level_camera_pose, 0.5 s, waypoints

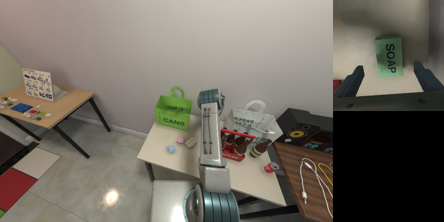R 360 728 658, 0 100 0, 31 0 95, 85. Base. Head 1 44. Camera 1529, 0 69 72, 100 0 0
R590682414500600500531500595085 B500500500 E500500

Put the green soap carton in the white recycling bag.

R590698415
